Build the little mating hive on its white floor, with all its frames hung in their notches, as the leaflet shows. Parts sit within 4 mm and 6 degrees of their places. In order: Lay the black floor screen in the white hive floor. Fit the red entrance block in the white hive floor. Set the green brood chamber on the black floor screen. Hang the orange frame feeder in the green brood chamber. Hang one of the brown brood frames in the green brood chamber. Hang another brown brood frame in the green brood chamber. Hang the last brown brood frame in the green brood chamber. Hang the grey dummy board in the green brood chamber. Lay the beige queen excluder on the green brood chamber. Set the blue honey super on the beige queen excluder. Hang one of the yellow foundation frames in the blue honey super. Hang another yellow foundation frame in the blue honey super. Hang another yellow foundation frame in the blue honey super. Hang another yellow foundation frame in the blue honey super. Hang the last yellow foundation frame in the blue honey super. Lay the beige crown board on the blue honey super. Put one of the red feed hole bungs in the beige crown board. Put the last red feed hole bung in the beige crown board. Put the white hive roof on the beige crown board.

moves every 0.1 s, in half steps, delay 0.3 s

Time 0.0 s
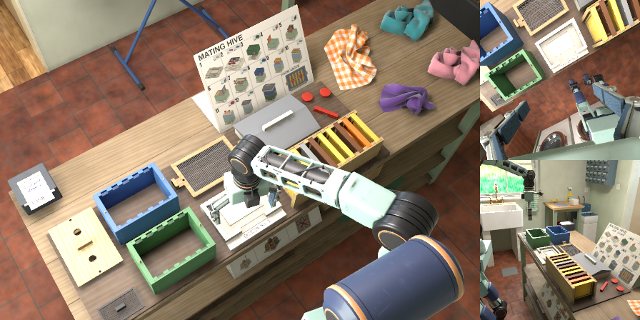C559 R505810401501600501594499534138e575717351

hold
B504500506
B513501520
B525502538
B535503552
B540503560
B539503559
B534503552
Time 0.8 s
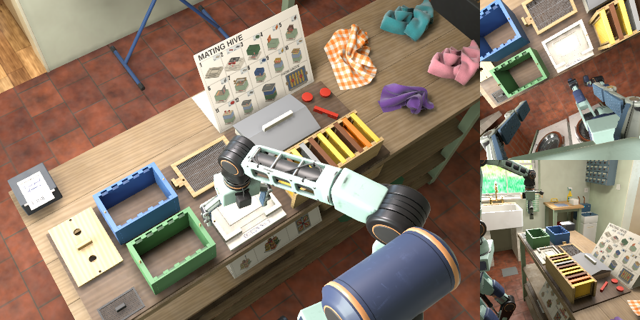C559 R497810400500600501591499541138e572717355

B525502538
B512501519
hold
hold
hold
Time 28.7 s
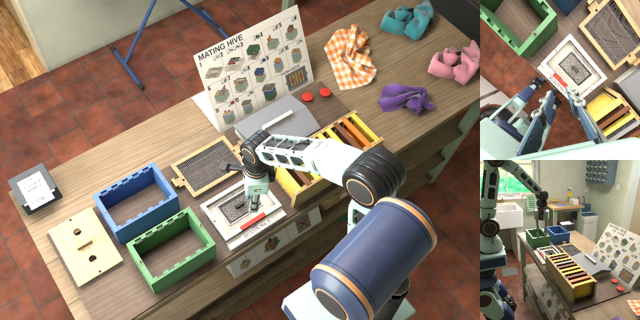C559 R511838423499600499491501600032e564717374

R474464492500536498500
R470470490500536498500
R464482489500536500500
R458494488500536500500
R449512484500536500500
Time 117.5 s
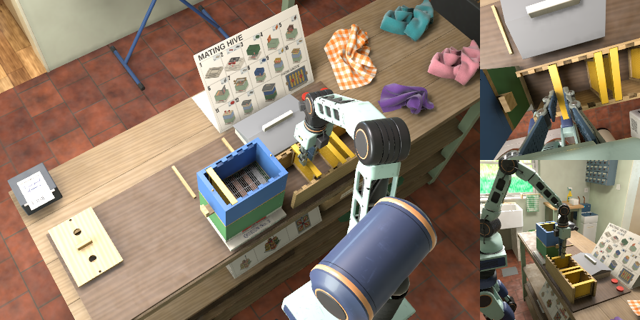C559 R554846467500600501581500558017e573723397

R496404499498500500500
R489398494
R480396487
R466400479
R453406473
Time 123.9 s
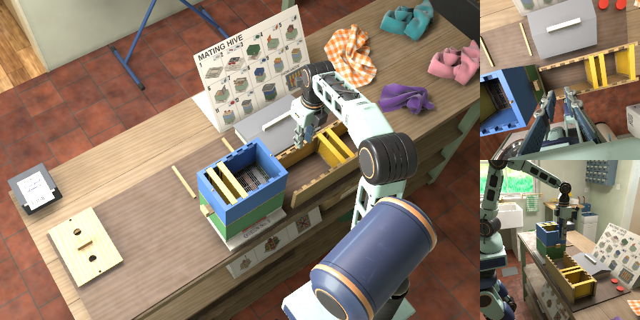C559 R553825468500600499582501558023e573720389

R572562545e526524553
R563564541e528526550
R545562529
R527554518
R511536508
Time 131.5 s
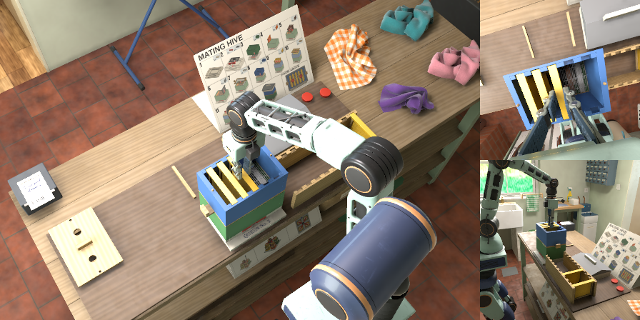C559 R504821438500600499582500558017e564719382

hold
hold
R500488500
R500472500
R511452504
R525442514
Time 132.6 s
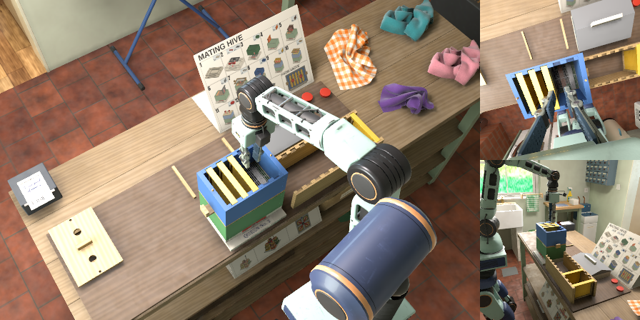C559 R514808444500600500582500558023e568717377

R594528558
R594532558
R590532559e520506535
R590536559
R590540557
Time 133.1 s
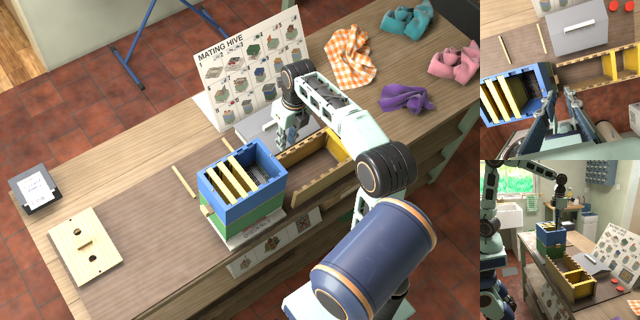C559 R540814460500600499582501558023e571718381

R588542555502500500500
R586544555
R585550553
R581558552
R574566547
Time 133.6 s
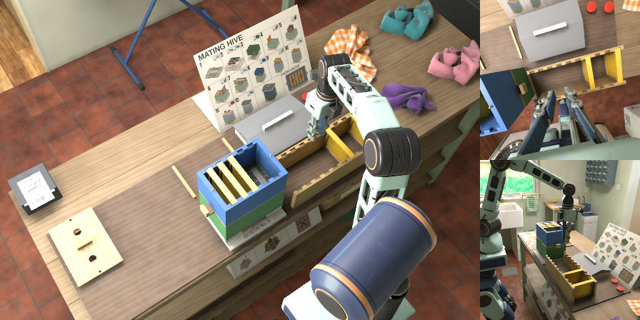C559 R562823473499600499582501558023e575721391

R565572542
R545572529
R525566516
R511544506
R502526502
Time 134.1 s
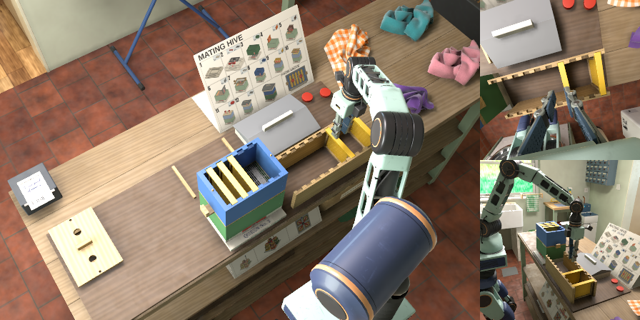C559 R582841486499600499582502558023e582728407

hold
hold
R500500500
hold
hold
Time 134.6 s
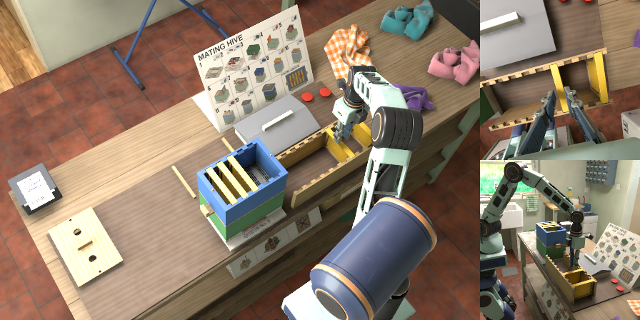C559 R584849487499600500582501558023e584732413

hold
R500512500
R500524500
R502532500
R502528500
R500518498
R500510500
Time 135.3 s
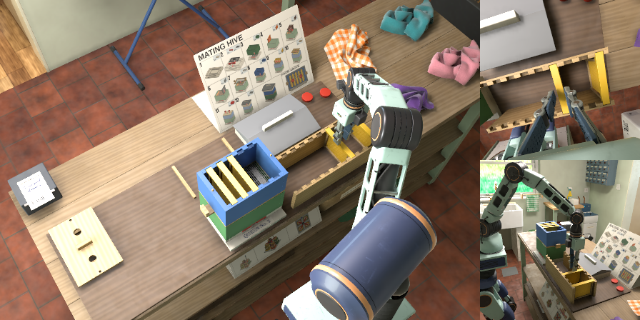C559 R584853487499600499582501558023e584733415

R500506500
hold
R500500500
R500498500500500498477
hold
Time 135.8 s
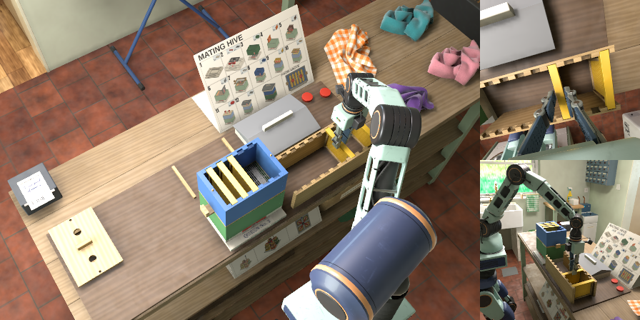C559 R584857487499600500582501558023e584734416

R500500500500500500500
hold
hold
hold
R500488500
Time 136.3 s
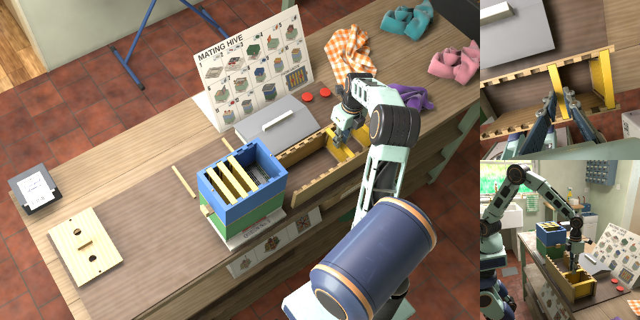C559 R584857487500600499582500558017e584734416

R500472500
R500448500
R498428500
R498416500
R498412498
R495410497
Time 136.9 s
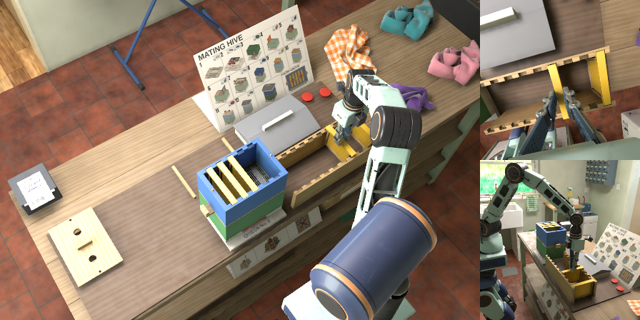C559 R584851487500600500582500558017e584732413

R489410494
R469412483
R451416469
R435426460
R426436453
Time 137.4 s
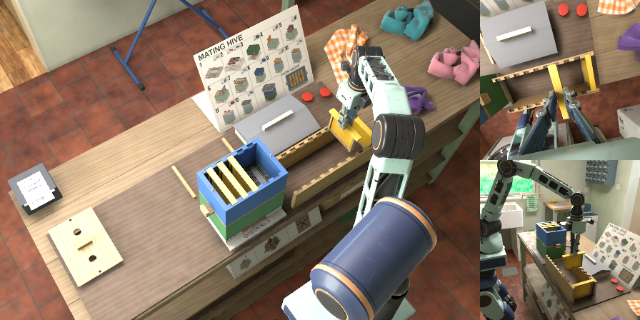C559 R582824486500600500582500558017e581725401

R419446450
R417450448
R417456448
R415460448
R413462447
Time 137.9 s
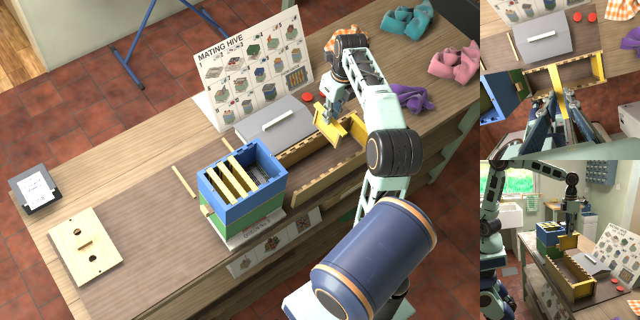C559 R565807476501600500582499558017e576720389

R412466445
R412468445498498502500
R410470445
R413474447
R412480445
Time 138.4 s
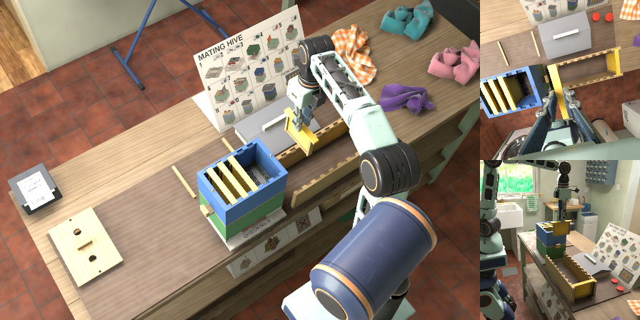C559 R540796460501600500582499558017e571717377

R417492450
R428508457
R451532471
R475552486
R493572495
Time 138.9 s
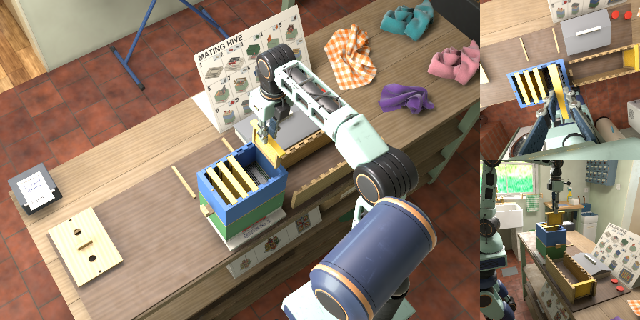C559 R516791446500600500581500558017e568717375

R500586500500500500500
R500582502
R500566500
R502542500
R502524500
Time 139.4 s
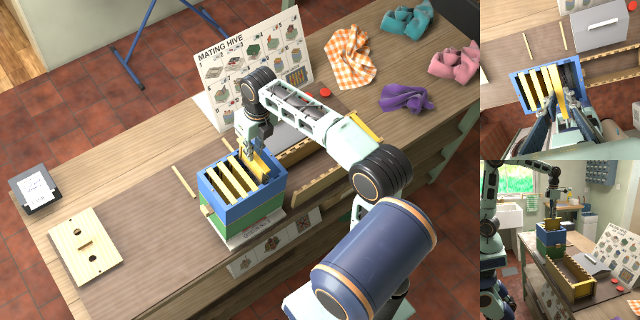C559 R511808443500600499581500558017e567718378

R500510500
hold
hold
hold
hold
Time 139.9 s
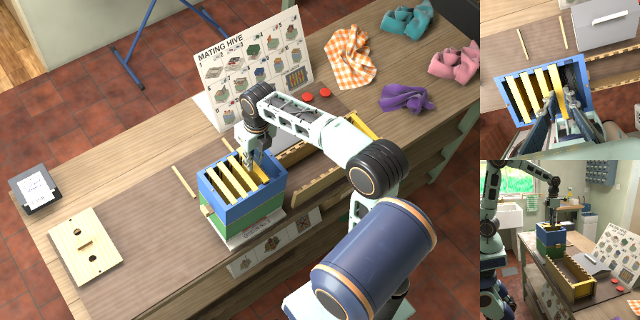C559 R511817443500600500581500558017e566718380

R500502500
R502506500500502500500
R502512500
R500516500e505502509
R500516500
R502512500
hold
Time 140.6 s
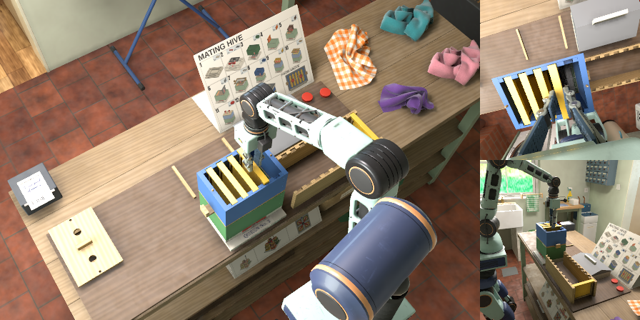C559 R511819443500600500582500558017e566718381

hold
hold
R500500500500500500510
R500500500500500500506
hold
hold
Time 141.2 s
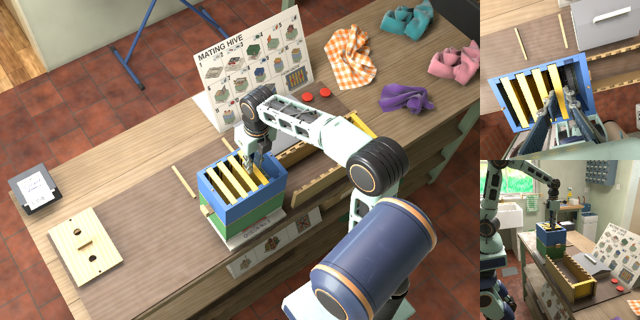C559 R511821442500600499582500558017e567718382

R500494500
R500482500
R500470500
R500462500
R500462500
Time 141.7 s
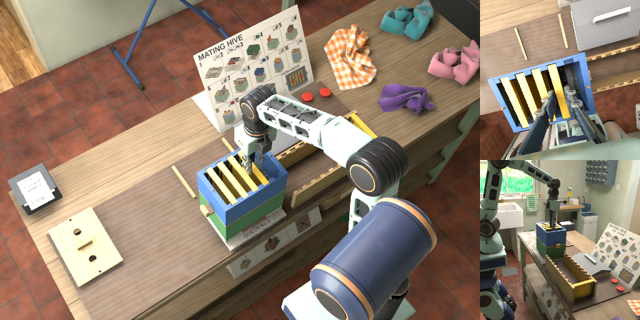C559 R511820442500600499582500558023e567718382

R500470500
R500480500
R498488500
R500494500
R500496500
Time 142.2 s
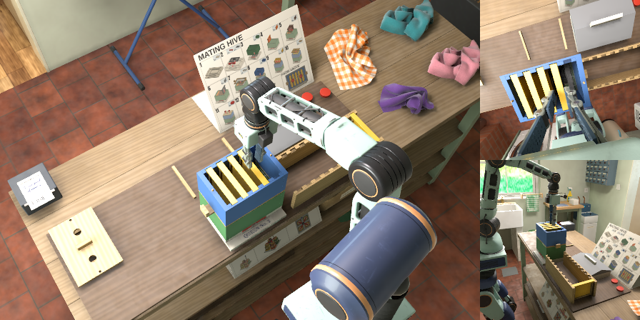C559 R511811442500600500582500558023e567718378

hold
hold
hold
B500502500
B500507500
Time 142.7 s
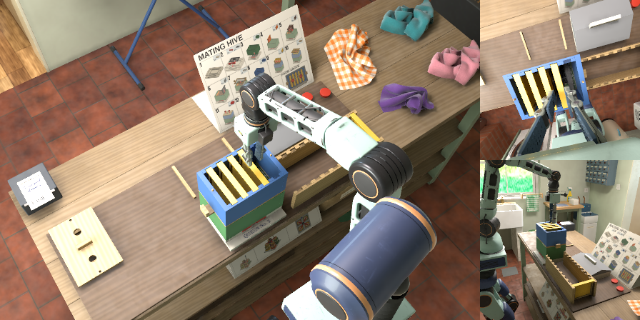C559 R511809443500600500582500558023e567718378

B500514500
B500520501
B500526501
B501530501
B501533501
B501534502
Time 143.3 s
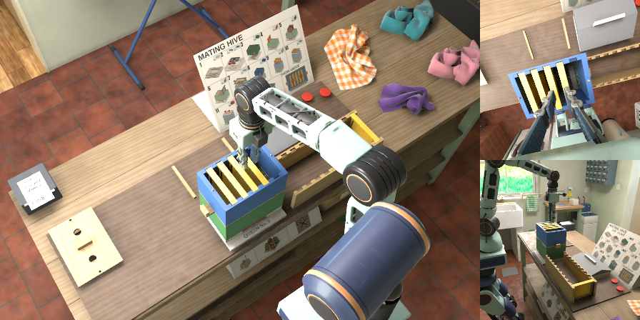C559 R506809439500600499582500558023e561718373

B500533502
B500530501
B501525501
B501520501
B500514501
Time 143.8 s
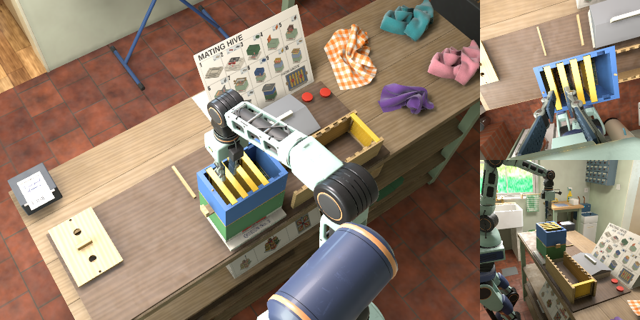C559 R490809428500600500581500558023e546718363

B500507500
hold
hold
hold
hold
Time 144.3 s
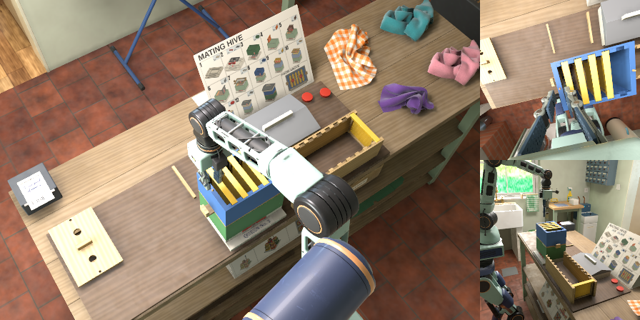C559 R483809424500600500581500558023e540718360

hold
hold
R505490503
R513480508
R536478523
R558482537
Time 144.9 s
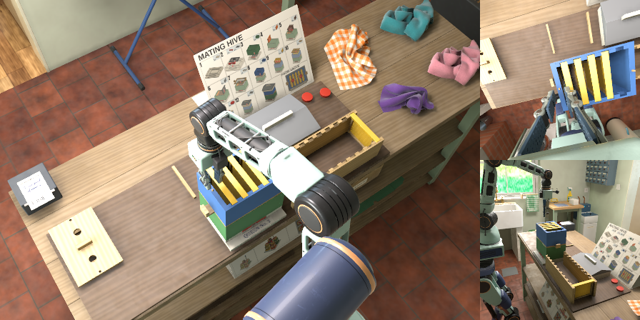C559 R484809424500600499581500558023e541718360

R577492551
R586500557
R588508557
R590512557
R588516557
